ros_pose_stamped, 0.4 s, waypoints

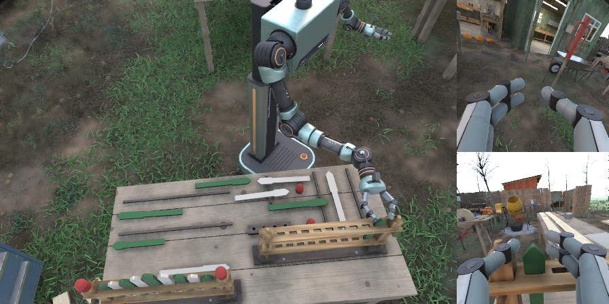R 694 -417 301, 69 -72 0, -72 -69 -1, 36, tips 0 -27 145, 12 26 146, -12 26 147. L 226 742 137, 94 28 -19, 32 -91 24, 24, tips 0 21 146, 12 -20 147, -12 -20 146. Base. Camera 623 -1018 1323, -42 38 -82, 75 66 -8
right_pose: {position: {x: 0.6935, y: -0.4170, z: 0.3014}, orientation: {x: 0.649, y: -0.278, z: 0.653, w: 0.274}}
right_gripper: {position: 0.0361}
right_thumb: {thumb_x: 0.0000, thumb_y: -0.0272, thumb_z: 0.1452}
right_index: {index_x: 0.0115, index_y: 0.0259, index_z: 0.1464}
right_middle: {middle_x: -0.0115, middle_y: 0.0262, middle_z: 0.1465}
left_pose: {position: {x: 0.2259, y: 0.7416, z: 0.1371}, orientation: {x: -0.743, y: -0.206, z: -0.637, w: 0.013}}
left_gripper: {position: 0.0239}
left_thumb: {thumb_x: 0.0000, thumb_y: 0.0211, thumb_z: 0.1455}
left_index: {index_x: 0.0115, index_y: -0.0198, index_z: 0.1467}
left_middle: {middle_x: -0.0115, middle_y: -0.0200, middle_z: 0.1463}
base: {forward: 0.0000, left: 0.0000, turn_left: 0.000}

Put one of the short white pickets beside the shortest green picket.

right_pose: {position: {x: 0.6662, y: -0.3933, z: 0.3042}, orientation: {x: 0.651, y: -0.278, z: 0.651, w: 0.274}}
right_gripper: {position: 0.0379}
right_thumb: {thumb_x: 0.0000, thumb_y: -0.0282, thumb_z: 0.1452}
right_index: {index_x: 0.0115, index_y: 0.0265, index_z: 0.1463}
right_middle: {middle_x: -0.0115, middle_y: 0.0268, middle_z: 0.1465}
left_gripper: {position: 0.0245}
left_thumb: {thumb_x: 0.0000, thumb_y: 0.0212, thumb_z: 0.1455}
left_index: {index_x: 0.0115, index_y: -0.0202, index_z: 0.1468}
left_middle: {middle_x: -0.0115, middle_y: -0.0201, middle_z: 0.1463}
base: {forward: 0.0000, left: -0.0001, turn_left: 0.000}
